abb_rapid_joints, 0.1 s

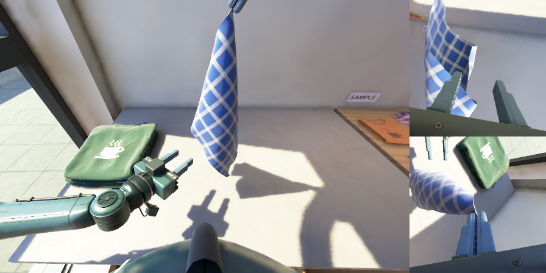R joints 123 28 -79 71 -59 88 -103, 499 -61 1334, 22 53 -82, 31 76 58, 2. L joints 50 57 -88 137 151 45 -93, 419 67 986, 80 -57 -17, 58 81 0, 47. Torso joints 404. Base. Head 0 41. Camera 114 0 1340, 75 0 -66, 0 -100 0
T_ROB_R: MoveAbsJ [122.7,28.0,-79.1,70.9,-59.1,88.4,-102.9], vmax, fine, tool0;
T_ROB_R: g_MoveTo 1.8;
T_ROB_L: MoveAbsJ [50.0,57.2,-87.7,137.1,151.1,45.4,-92.6], vmax, fine, tool0;
T_ROB_L: g_MoveTo 46.5;
Set_torso [404.1];
Set_base [0.0,0.0,0.0];
Set_head [0.0,41.4];

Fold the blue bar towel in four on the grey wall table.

T_ROB_R: MoveAbsJ [124.2,27.5,-80.5,71.3,-61.2,87.0,-97.0], vmax, fine, tool0;
T_ROB_R: g_MoveTo 0.0;
T_ROB_L: MoveAbsJ [49.2,51.9,-88.1,137.6,152.5,55.1,-95.5], vmax, fine, tool0;
Set_base [-0.3,0.0,0.0];
